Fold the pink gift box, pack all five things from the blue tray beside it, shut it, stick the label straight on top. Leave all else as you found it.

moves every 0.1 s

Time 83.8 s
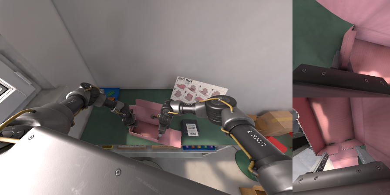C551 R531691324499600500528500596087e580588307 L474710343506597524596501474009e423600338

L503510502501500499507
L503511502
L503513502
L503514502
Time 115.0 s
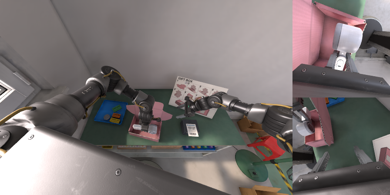C551 R562669350440579515524500597078e624581289 L501683323500600500483500402027e455581346

L499522501
L499535500
L500540501e505525489
L500539500
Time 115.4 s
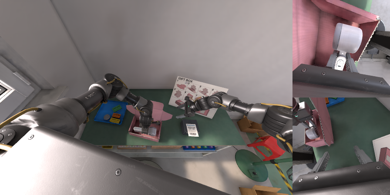C551 R562669349440579515524500597078e624581288 L501698323500600499483499402027e456590342

L500533500501501500500
L499523499
L500515499500500500514
L500507500500500500510
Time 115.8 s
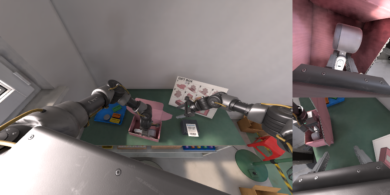C551 R562669350440579515524500597078e624581289 L501707323500600500482499402032e457597339

hold
hold
L500498500
L500491500
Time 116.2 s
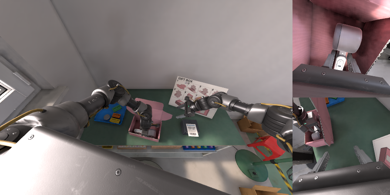C551 R562669350440579515524500597078e624581289 L501707323500600500482500402037e457597339

L500483499
L500475498
L499470498500500500540e497480510
L499468499500500500540e497477511
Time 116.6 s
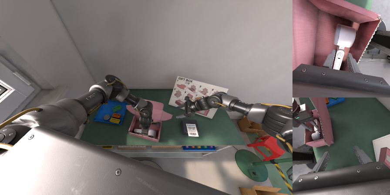C551 R562669350440579515524500597078e624581289 L501696322500600500482500402045e456591342

L498468499500499500540e496478510
L494470500500492500540e491481509
L488474502500485500535
L479482506499481500500
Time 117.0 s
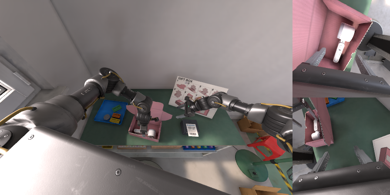C551 R562669350440579515524500597078e624581289 L497685323500600500496500400101e452583346

L473490508499481500500
L470497510500481500500
L470500510500481500500
L470502511500480500500
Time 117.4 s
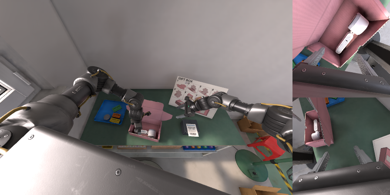C551 R562669350440579515524500597078e624581289 L485683327500600500523500403101e439582347

L470502511500481500500e468496499
L470502511500481501500
L470502511500481501500
L470502511500480500500
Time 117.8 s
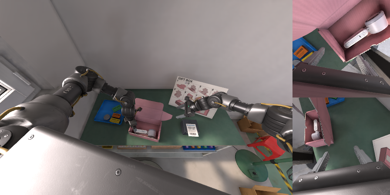C551 R562669350440579515524500597078e624581289 L473684331500600500549500413101e426581346

L469502511500481500500
R499500500 L468502510500481500500
L470502510500481500500
L470502511500481500500
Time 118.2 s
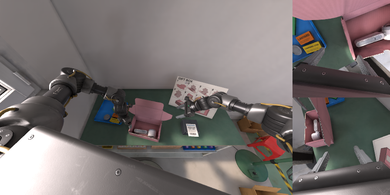C551 R562669350440579515524500597078e624581289 L461685336500600500571500430101e412580342

L471502511500481500500
L470502511500481500500e473496490
L470502511500481500500e475493491
L470502512500480500500
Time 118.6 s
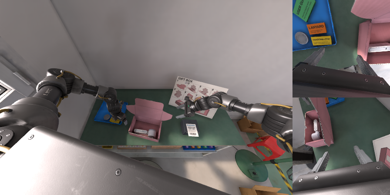C551 R562669350440579515524500597078e624581289 L450686340500600500586500449101e401579338

L471502514500481500500
L475503518500481500500
L479504522500481500500
R501500500 L484505526500481500500
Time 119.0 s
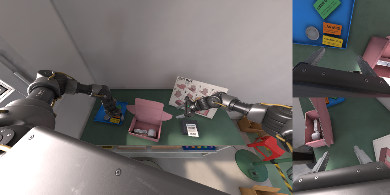C551 R562669350440579515524500597078e624581289 L438687348500600500597500478101e394578335

L488505529500481500500
L491505531500481500500
L492505531500481500500
L492505530501481501500
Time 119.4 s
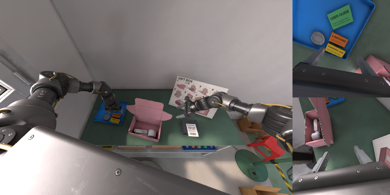C551 R562669350440579515524500597078e624581289 L434689361500600499600500505101e395579335

L492505530501480501500e513504506
L492506529500481500500e514504506
L492508530500481500500
L493512529500481500500
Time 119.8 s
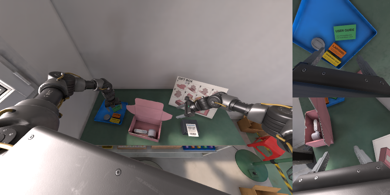C551 R562669350440579515524500597078e624581289 L431693373500600499595500532101e401582337

L494515528501481500500
L493517525501480500500
L494518522501482500500
L495515517500489500500
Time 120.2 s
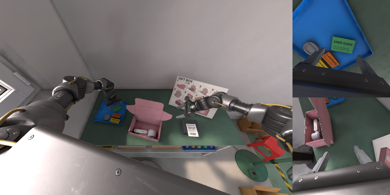C551 R562669350440579515524500597078e624581289 L428700383501600499583500556101e411589339

L497511513
L498506507501499501500
hold
hold
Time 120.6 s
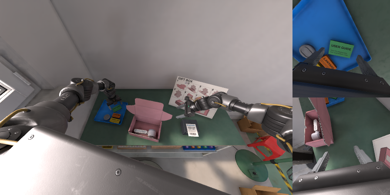C551 R562669350440579515524500597078e624581288 L428702385500600500582500557101e417593339

hold
hold
hold
hold
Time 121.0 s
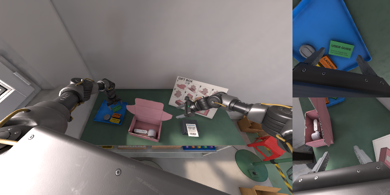C551 R562669350440579515524500597078e624581289 L428702385500600500582500557101e417593339

L500498499
L500497498
hold
hold
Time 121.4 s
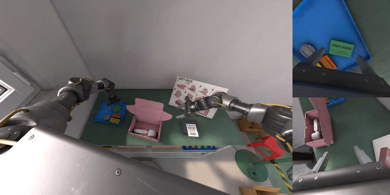C551 R562669350440579515524500597078e624581289 L428701385500600500582500557101e416592339

hold
L500507501506500504500
L499514502511500508500
L499518501509500506500e497516491
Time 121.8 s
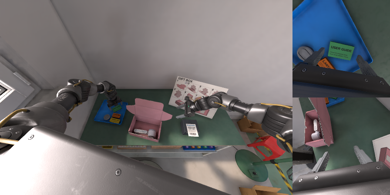C551 R562669350440579515524500597078e624581289 L427705386493599509582500557101e414593338

L499519501e506520491
L499516500501500501500e509517493
R500500500 L499511500
L500505500
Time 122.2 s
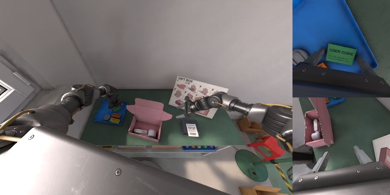C551 R562669349440579515524500597078e624581288 L427710386492599511582500557101e417600335

hold
L501500500
L500499500500500500474
hold
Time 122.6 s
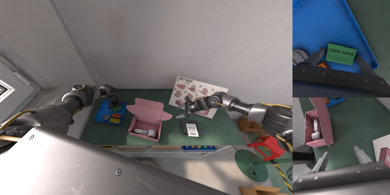C551 R562669350440579515524500597078e624581289 L427711386492599511582500557093e418600335

L500500500
hold
L500499500
L500492500
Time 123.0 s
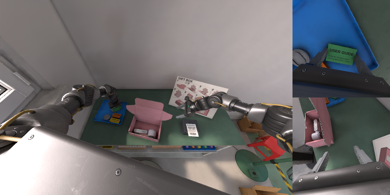C551 R562669350440579515524500597078e624581289 L427710386492599511582500557084e418600335

L500483500e483491499
L500472499e474486498
L501465497500501500500e472479500
L502461491500508500500
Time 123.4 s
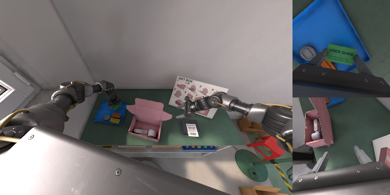C551 R562669350440579515524500597078e624581289 L428698385492599512583500556084e409594335

L504463482500515500500
R500500500 L505471471500519500500
L507480464499519499500
L509489459499520499500
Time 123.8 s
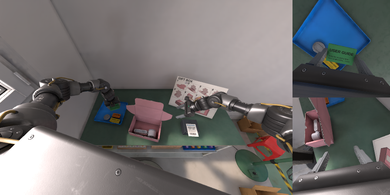C551 R562669350440579515524500597078e624581289 L430687373496599514594500533084e394586332

L510495457499519500500
L511499457499519500500
L513498457500519500500
L517498460500519500500e493499495
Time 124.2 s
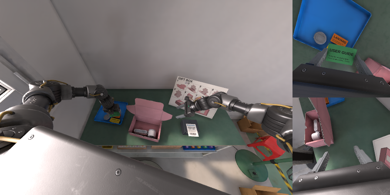C551 R562669350440579515524500597078e624581289 L435686356499599514600500506084e387585327

L523499463499520500500e502501501
L530499471499520500500e510504506
R501500500 L537499477500519500500
L540499485500519500500
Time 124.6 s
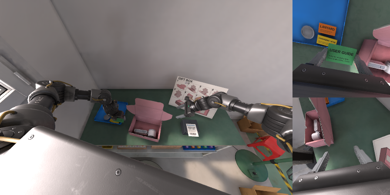C551 R562669350440579515524500597078e624581289 L448686344503599514597500478084e390587329

L542500489500519500500
L543500492500519500500
L544500493500519500500
L543499494500519500500e536505515
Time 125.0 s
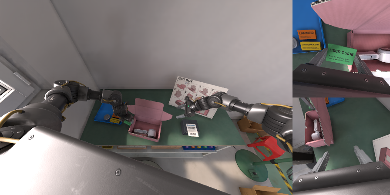C551 R562669350440579515524500597078e624581289 L466686341507599512588500452084e403591334

L543499493500517500500e538504514
L544500493500506500500e541506512
L543501493500494500500
L542502493500492500500
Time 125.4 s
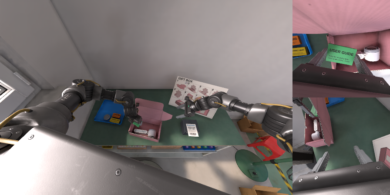C551 R562669350440579515524500597078e624581289 L484686338507599512585500448084e420594339

L538503493
L531504494
L522504495
L512503497
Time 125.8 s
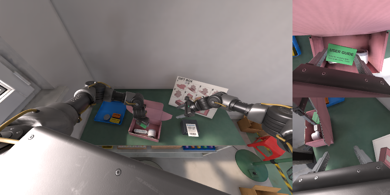C551 R562669350440579515524500597078e624581289 L495688336507599512586500449084e433598339

hold
hold
hold
hold
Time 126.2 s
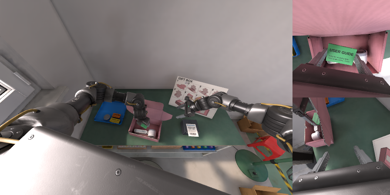C551 R562669350440579515524500597078e624581289 L496688336507599512586500449084e435598339

L500510500500496500500
L500521500500492500500
L500532501500490500500e504517490
L500537502500491499500e505518489
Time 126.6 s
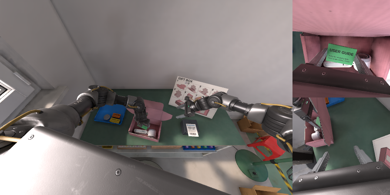C551 R562669350440579515524500597078e624581289 L496698336505599512591500459084e436603337

L500537501500495499500
R499500500 L499532500
L499522500501499500500
L500514500501500500514
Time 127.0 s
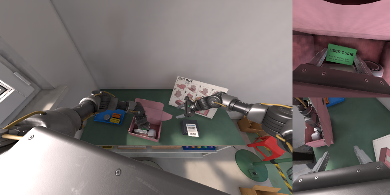C551 R562669350440579515524500597078e624581289 L496709337505599513593500462084e437609333

R501500499 L501507499500500500510
hold
R501500500
L500497500
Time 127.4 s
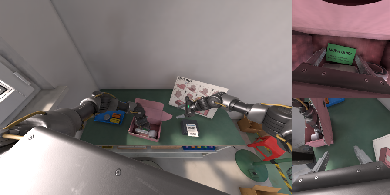C551 R562669349440579515524500597078e624581289 L496711336505599512592500462094e438610332

L499484498
L499469497500501500500e494485510
L499455495500504500500e495477515
L496448494499507501477
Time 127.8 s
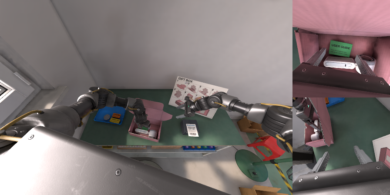C551 R562669350440579515524500597078e624581289 L495697335506599512591500458094e436605335

L485451496498509502500
R499500500 L472458499498510502500
L457476504498510502500
L446493508498510502500
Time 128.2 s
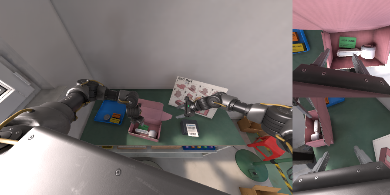C551 R562669350440579515524500597078e623581289 L482683335505599509584501446071e425595340

L441503510498510502500e446486492
L441505510498510502500
R501500499 L443504510498510502500
R502500499 L443504510498510502500
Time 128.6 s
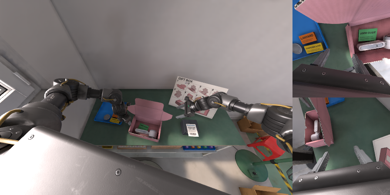C551 R562669349440579515524500597078e624581289 L459685339504600506576501435071e403589335

L444504511498510501500
L444505512498510501500
L445507517498510501500e468485485
R499500501 L446509521498510502500e476487488
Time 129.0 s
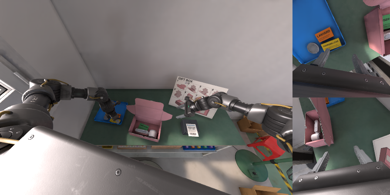C551 R562669350440579515524500597078e624581289 L436687345503600503566500424071e387584328

L449511525499510502500e483492490
L452514527499510501500e490496493
L455520526499509501500e498502498
L459525524499509502500
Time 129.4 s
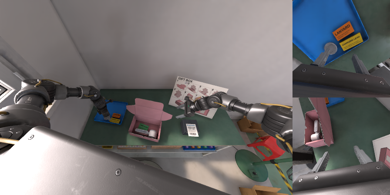C551 R562669350440579515524500597078e624581289 L416694356501600500555500416071e383582325

L468525518
L478520513500502501500
L488512507
R501499499
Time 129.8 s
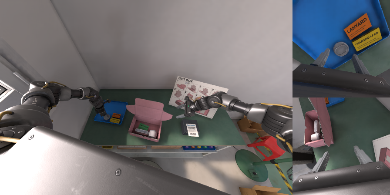C551 R562669350440579515524500597078e624581289 L408701361500600500552500414071e386586326

hold
L501499499
hold
L500504500
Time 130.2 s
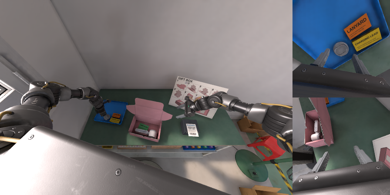C551 R562669350440579515524500597078e624580289 L408701361500600500552500414071e386586326

L500510500
L500516500
L500520500
L499519499
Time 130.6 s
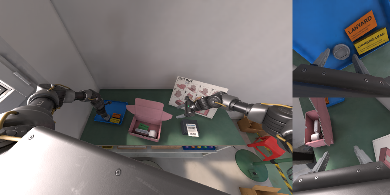C551 R562669350440579515524500597078e624580289 L408708360500600500552500414071e389590326

L499513499
L499507500
R500500499
hold
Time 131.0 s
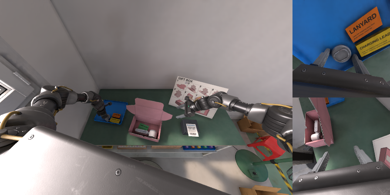C551 R562669349440579515524500597078e624580289 L408711360500600500552500414071e391593326

hold
R500500500 L500500500500501500477
hold
hold
